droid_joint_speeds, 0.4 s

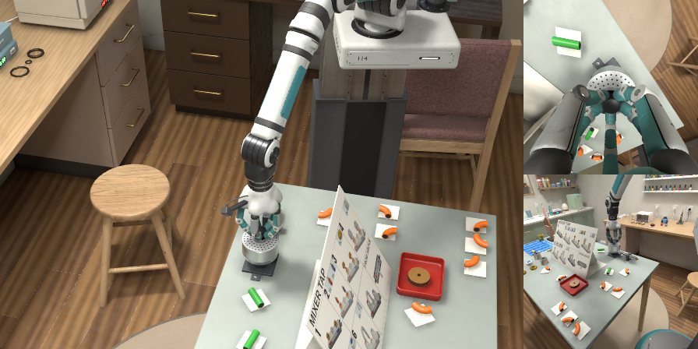R joints 33 60 77 1 44 165, 583 -320 119, 0 0 -100, -95 31 0, 22, tips 0 -18 146, 19 -6 146, 12 16 146, -11 15 146, -18 -6 147. Torso joints 868. Base. Camera 1908 -345 1419, -76 2 -65, 2 100 0

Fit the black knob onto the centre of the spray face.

[0.00, 0.01, -0.02, -0.01, 0.02, -0.09, 0.84, 0.000, -0.015, 0.005, 0.020, -0.005, 0.009, 0.019, 0.016, 0.009, -0.016, 0.020, 0.011, -0.027, -0.008, 0.013, 0.000, 0.000, 0.000, 0.000]
